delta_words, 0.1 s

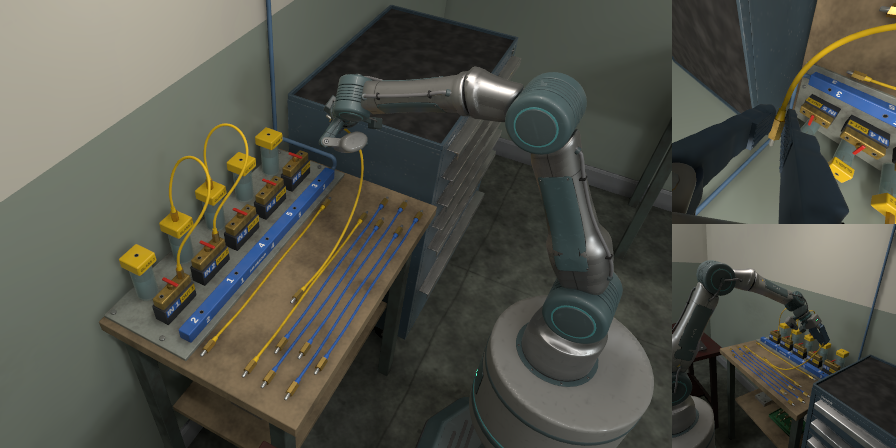R 26 820 1174, -12 74 67, -54 51 -66, 12. Base. Camera 1051, 2 70 71, 100 -3 0

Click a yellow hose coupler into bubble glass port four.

R left 13 up 31 away 2 tipaway 10 ccw 13 tipright 12 close 6 B500500500
